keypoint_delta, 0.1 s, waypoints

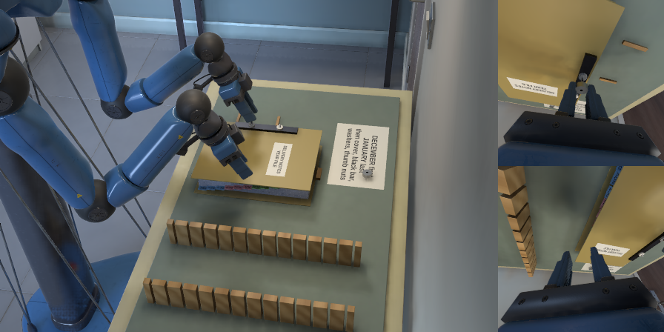R -75 1055 1140, 41 91 12, -28 0 96, 36. L -59 1095 1388, 41 91 -5, 12 0 99, 22. Base. Camera 1214, -4 68 73, 100 6 0

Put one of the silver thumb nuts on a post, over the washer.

R501501499500501502500500502 L501505499496501479502501522 B500500500
